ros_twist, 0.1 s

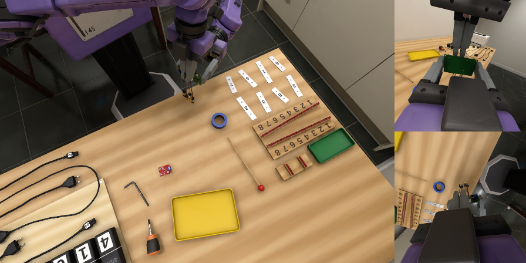R 495 82 194, 9 -21 -97, -93 -38 0, 5. L 478 105 168, 37 -93 1, -93 -37 0, 74. Camera 770 -75 634, -28 17 -95, 59 80 -3

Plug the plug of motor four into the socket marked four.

right_twist: {linear: {x: 0.001, y: -0.015, z: 0.001}, angular: {x: 0.00, y: 0.00, z: 0.00}}
right_gripper: {position: 0.000}
left_twist: {linear: {x: 0.000, y: 0.000, z: 0.000}, angular: {x: 0.00, y: 0.00, z: 0.00}}
left_gripper: {position: 0.064}
